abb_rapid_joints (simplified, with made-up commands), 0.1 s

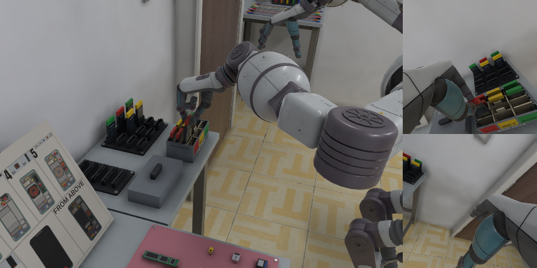R joints 140 36 -81 130 72 -98 91, 601 -5 240, 0 0 -100, 100 0 0, 119, tips 21 -14 152, 30 130 154, 6 130 155. L joints 2 98 35 128 50 -71 77, 673 454 145, 17 7 -98, -89 -41 -19, 0, tips 22 -45 153, 25 -70 155, 9 -56 79. Torso joints 286. Base. Camera 84 1313 738, 45 -72 -53, -83 -55 4
T_ROB_R: MoveAbsJ [139.7,36.2,-81.0,129.5,72.5,-97.9,90.7], v10, fine, tool0;
T_ROB_R: g_MoveTo 119.0;
T_ROB_R: Set_thumb [21.3,-13.5,151.9];
T_ROB_R: Set_index [30.0,129.6,153.6];
T_ROB_R: Set_middle [5.7,130.3,154.5];
T_ROB_L: MoveAbsJ [2.3,98.5,35.3,127.9,50.2,-70.9,76.9], v10, fine, tool0;
T_ROB_L: g_MoveTo 0.0;
T_ROB_L: Set_thumb [21.6,-45.1,152.7];
T_ROB_L: Set_index [24.6,-69.7,155.1];
T_ROB_L: Set_middle [9.1,-55.6,78.5];
Set_torso [285.6];
Set_base [0.0,0.0,0.0];

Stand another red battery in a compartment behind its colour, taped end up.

T_ROB_L: MoveAbsJ [0.3,98.3,33.6,128.4,46.5,-69.4,79.3], v200, fine, tool0;
T_ROB_L: Set_thumb [22.4,-52.0,150.6];
T_ROB_L: Set_index [25.5,-63.0,152.8];
T_ROB_L: Set_middle [9.2,-54.8,79.0];
Set_base [-0.1,0.0,0.0];
